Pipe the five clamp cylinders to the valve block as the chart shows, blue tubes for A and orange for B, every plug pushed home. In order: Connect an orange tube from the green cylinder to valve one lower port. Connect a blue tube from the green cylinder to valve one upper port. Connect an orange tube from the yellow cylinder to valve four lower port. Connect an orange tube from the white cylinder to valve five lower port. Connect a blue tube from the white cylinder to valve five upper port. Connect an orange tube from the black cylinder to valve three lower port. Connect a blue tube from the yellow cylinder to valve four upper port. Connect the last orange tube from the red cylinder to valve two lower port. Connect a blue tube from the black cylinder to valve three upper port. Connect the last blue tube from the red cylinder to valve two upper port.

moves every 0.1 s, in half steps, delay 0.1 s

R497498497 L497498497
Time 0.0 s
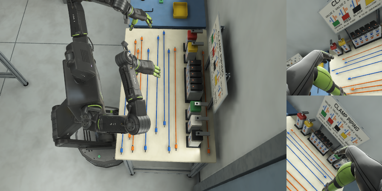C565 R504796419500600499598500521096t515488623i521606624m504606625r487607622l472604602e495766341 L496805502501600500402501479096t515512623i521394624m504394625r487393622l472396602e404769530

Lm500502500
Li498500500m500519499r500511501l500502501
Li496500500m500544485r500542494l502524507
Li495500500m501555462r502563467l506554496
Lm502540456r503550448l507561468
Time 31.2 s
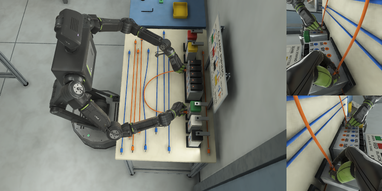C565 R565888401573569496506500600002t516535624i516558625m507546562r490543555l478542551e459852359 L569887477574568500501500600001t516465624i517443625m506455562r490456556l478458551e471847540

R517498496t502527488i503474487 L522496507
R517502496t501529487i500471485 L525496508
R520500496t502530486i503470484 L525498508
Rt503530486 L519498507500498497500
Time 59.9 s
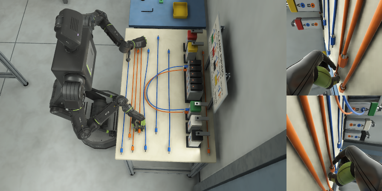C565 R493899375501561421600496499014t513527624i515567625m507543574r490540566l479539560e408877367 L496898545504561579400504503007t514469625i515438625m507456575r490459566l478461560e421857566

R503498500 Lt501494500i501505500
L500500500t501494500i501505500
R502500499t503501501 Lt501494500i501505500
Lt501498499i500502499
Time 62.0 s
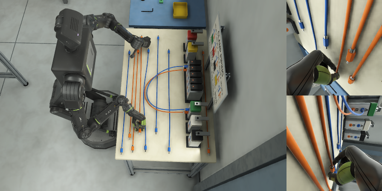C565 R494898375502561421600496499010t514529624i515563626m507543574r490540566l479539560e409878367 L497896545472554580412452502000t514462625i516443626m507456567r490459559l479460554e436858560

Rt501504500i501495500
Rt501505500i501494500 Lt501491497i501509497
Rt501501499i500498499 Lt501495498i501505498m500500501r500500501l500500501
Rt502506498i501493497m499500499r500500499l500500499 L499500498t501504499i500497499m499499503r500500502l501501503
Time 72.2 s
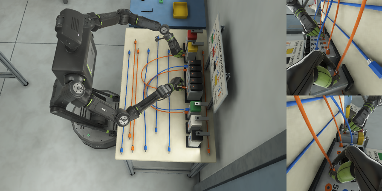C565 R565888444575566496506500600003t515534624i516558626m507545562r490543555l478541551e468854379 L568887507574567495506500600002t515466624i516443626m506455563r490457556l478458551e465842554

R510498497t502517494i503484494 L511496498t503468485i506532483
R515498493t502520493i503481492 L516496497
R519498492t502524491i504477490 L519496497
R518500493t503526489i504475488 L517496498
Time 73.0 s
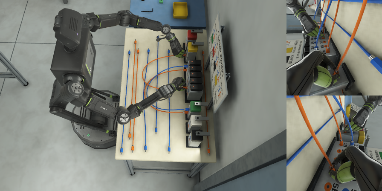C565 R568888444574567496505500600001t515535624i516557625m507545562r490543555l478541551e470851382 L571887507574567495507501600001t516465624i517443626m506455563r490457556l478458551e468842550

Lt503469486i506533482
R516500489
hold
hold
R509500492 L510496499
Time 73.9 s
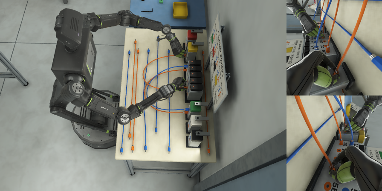C565 R568888444575566496506500600001t515535624i517557625m507545562r490543555l478541551e470852381 L571887507574567495506500600001t515465624i516443626m506455563r490457556l478458551e467842551

L493496498
R492496499t504524490i504475488
Rt505525489i504474487 L495496497t504471487i506530484
Rt505528487i505471485 Lt503479492i504522490r500500499
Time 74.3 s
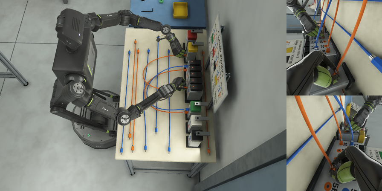C565 R568888444575566495506500600001t514535624i517557625m507545562r490543555l478541551e469853380 L570887507575567495506500600001t515465624i516443626m506455563r490457556l478458551e466842552

Rt506531485i506469483 Lt503486495i503516494m500500499
Rt504524490i504476488 Lt502488496i502514495
Rt501508498i501491497 L493496498t501495499i500505499m500500501r500500501
R490498501t500499500i500501500 L490496498t499500500i499499500m500500501
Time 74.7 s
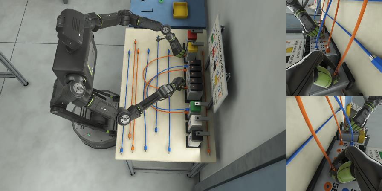C565 R568888444575566495506500600001t514535624i516557625m507545562r490543555l478541551e469853380 L570887507575566495506501600002t515466624i517443626m506455562r490457555l478458550e466842552

R489496499t501497500i501503500 L490496498t500502500i500497500
R489496499t501496500i501505500 L490496498t500504499i499496499
R490488501t502493500i500509500m500499505r500498504l501499504 L492488499t501508500i499490499m500502503r500500503l501502502
R490480498i499507500m500499504l500499503 L492478499i499492499m500501503r500502506l501502505
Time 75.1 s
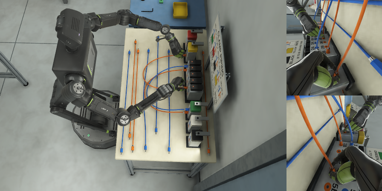C565 R566887444575566495506500600007t514531624i517560625m507545562r490543555l478541551e468853380 L569887507575566495506501600007t514469624i516440626m506455563r490457556l478458551e465842553

R479464494500502500500t501497500m500498508r500498507l501498506 L480462501500498500500t501502501i500495500m500501507r500501504l500501504
R464450489502504499500i499500500m500499507r500499504l500499503 L463450500500494500500t500499500m500500505r500503504l500501503
R447444475502512499500m500500506l500500503 L447446503500486500500i500501500r500502504l500500503e466460556
R434444459500520500500m500500502r500500502l500500502 L436446502500480500500m500500502l500500503
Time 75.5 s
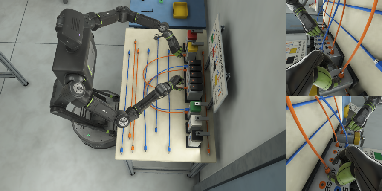C565 R562881443575566494508500600014t515526624i516567626m507543571r490541562l478539556e467854376 L565880507575566497504500600015t515474625i515432625m506457569r490459562l478460555e462839559

R427448449500524500500m499501502r500500502l501499502 L429450503500476500500m500500502l500500503
R427450442499528498500r500500502l501500501e454528465 L426454503500472500500m500500502r500499501
R427456436499530498500r500500502l501500501 L426458503500470500500m500500502
R427464433500532500500 L429464503500468500500m500500502r500500501l501500501
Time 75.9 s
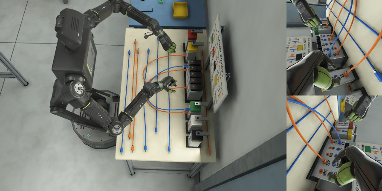C565 R547869433574565481525500597014t515526624i515567626m506544574r490541564l479539559e457859367 L550869509574566510486500599014t515473624i515433625m507457571r490460565l478461559e452829572

R431478425500534500500 L433478505502466499500m500500502
R435494418499536498500 L439492505500464497500
R437502414499538498500 L440500507500462497500
R436506413499538498500 L441502508502462499500
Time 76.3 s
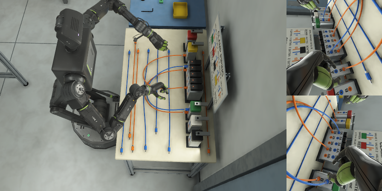C565 R530865414566564462550499586014t515526624i515567626m506544574r490541566l479539559e442864357 L534865512569565531459500591013t515473624i515433625m507457574r490460566l479461560e441832576

R437508411499538498500 L443504507502462499500
R437508411497538500500 L441506505502462499500
R439508413498538501500 L441506508503460497500
R439508413500538500500 L443504510503460497500
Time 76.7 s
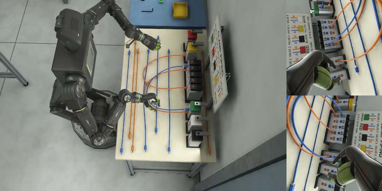C565 R516866395554563445572499569014t515526624i515567626m506544574r490541566l479539559e429865350 L521866514559564549435501576013t515473624i515433625m507457574r490460566l479461560e439838574

R439508410499538498500 L441506508502462499500
R439508410497538500500 L443508507502462499500
R439512410497538500500 L443512507502462499500
R439518410497538500500 L441518508503462500500
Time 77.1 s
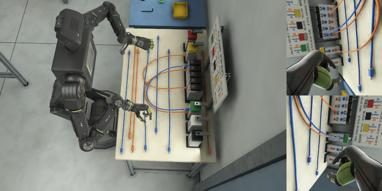C565 R502868375537563432588498547014t515526624i515567626m506544574r490541566l479539559e414863344 L508867517544563564416502555013t515473624i515433625m507457574r490460566l479461560e438847569

R440524412497538500500 L443524510503462500500
R440528412500538500500 L443526510503462500500
R444520419500538500500 L448516507503464500500e492552457
R452514428497536500500 L459512504502466499500e463578435
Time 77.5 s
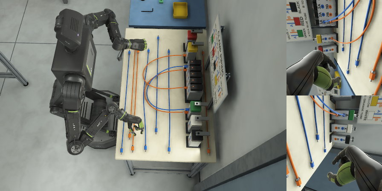C565 R490872359520562425597497524014t515526624i515567626m506544574r490541566l479539559e402859340 L497872520527563573405503532013t515473624i515433625m507457574r490460566l479461560e437854563

R468534451497532500500 L473532505503468500500e439584426
R482558473498528501500 L483558504504472502500e436566434
R494556490500520500500 L496558501503482500500e450542451
R502542499499512498500 L500544500502488499500e464528465
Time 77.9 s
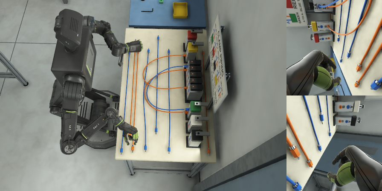C565 R482881347501562421600497498014t515526624i515567626m506544574r490541566l479539559e395861344 L489880521508562578400503507013t515473624i515433625m507457574r490460566l479461560e424871548

R501522502 L500522500e480514480
L500506500
R498500501 L500500500
hold
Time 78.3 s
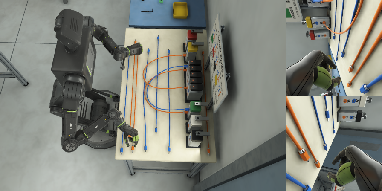C565 R482885347498561421600496495014t515526624i515567626m506544574r490541566l479539559e395862345 L489885521505562579400504503013t515473624i515433625m507457574r490460566l479461560e422873545

hold
hold
R501498502 L501500502
R503500503 L501502504
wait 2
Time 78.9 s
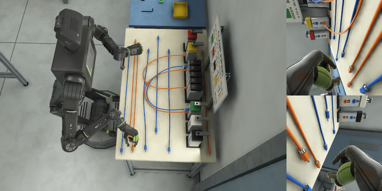C565 R482885347498561421600496495014t515526624i515567626m506544574r490541566l479539559e395863346 L489885522505562579400504504013t515473624i515433625m507457574r490460566l479461560e421873546

R498498501 L500498500
hold
R500504506t500502500i500496499 L500506494t500496500i500504500e495508488
R502516511t501512497i502486496m500500498r500500499l500500499 L501518483e485518470
R504532517501498502500t500502500i500496499m501500500r500499500l500500501 L502534475500502500500t500496500i500504500e472524458
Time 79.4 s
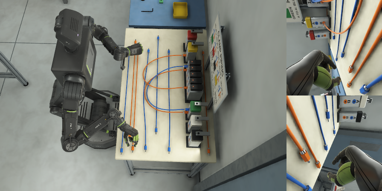C565 R482886348498561421600496495012t515528624i516564625m506544574r490541566l479539559e395864347 L489886521505562579400504504011t515472624i515435625m507457574r490460566l479461560e420875543

R504546517t501513496i502488496m500500498r500500498l500500499 L502548475t500497499i500503499e464522455
R502548514500498500500t499497502i498506502m500500501r500500501l500500501 L501550483t501487496i502513496m500500498r500499498l500500498e471514469
R499538508500498500500t500507499i500495499m500500499r500500499l500500499 L499538493t501496499i501505499m499500500r500499500l500500499
R500524503t499494502i498508502m500500502r500500501l500500501 L500524500i500501500m500500501l500500501
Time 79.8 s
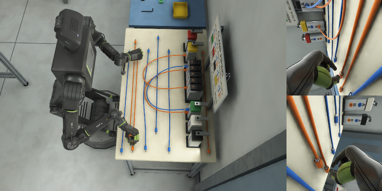C565 R483895351499562421600497496000t516537622i517555623m506544573r490540565l479539559e395866349 L490895516505561579400503504002t515466623i516441624m507457573r490460566l479461559e415878537

R500512500i499505501r500500501 L500512506498500501500t500508502i499492502r500500501l500500501
Ri499506502 L499504508t499511502i498488502
L498500510t499511501i499489501
Rt501498501 L498500513t500510501
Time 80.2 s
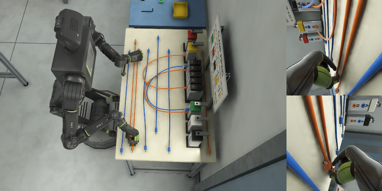C565 R483898351499562421600497496006t515532624i515562625m506544575r490540566l478539560e394866350 L490898517505562578400503504006t515468624i516438625m507457574r490459566l479461559e414878537

L499500517t501507500i500497500
Rt501498501 L501500520t501505500
L501500520
L499500514
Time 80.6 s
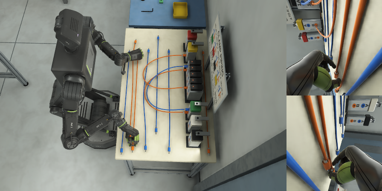C565 R483898351499562421600497496008t514531625i515563626m506544575r490540566l478539560e394866350 L490898520505562578400503504019t514478624i515431625m507457574r490459566l479461559e413877540

Lt502501501
Lt502500501
Rt502499500 L501500502
L501500502t502499500
Rt501506500i501494500 L501500502
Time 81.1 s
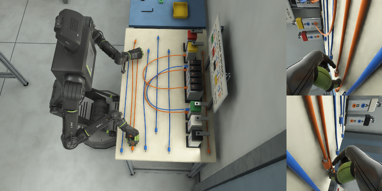C565 R483898351499562421600497496009t514530625i515563626m506544575r490540566l478539560e394866350 L490898522505562578400503504020t514479625i515431625m507457574r490459566l479461559e412876541

L504498502t503498500
Rt501506500i501494500
Rt500506500i500494500 Lt502497500
Rt500506500i500494500
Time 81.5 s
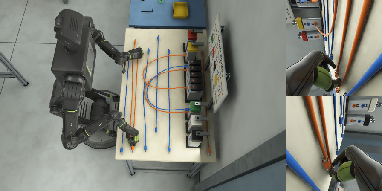C565 R483898351499562421600497496001t514535625i516557626m506544575r490540566l478539560e394866350 L490898522505562578400503504019t515478625i515431625m507457574r490459566l479461559e413876541

Rt501504499i501496499m500500499
R502498499499500508500t502511497i502489497m500500497r500500498l501500498
R503494500500500521500r500500497
R504492502500500531500t501512497m500500497l501500497
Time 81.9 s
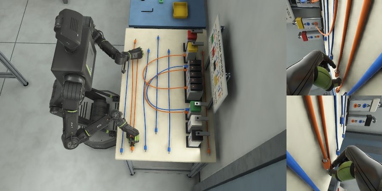C565 R483898351495561421600504496000t515535626i517554626m506544572r490540564l479539558e397867350 L490898522505562578400503504018t515476625i515431625m507457574r490459566l479461559e413876541

R507492502500500537500m500500497r500500497
R506494500500500537500m500500497r500500497l500500497
R504494502501500536500m500500497 Lt501498500
R504494502501500536500r500501498l500501498
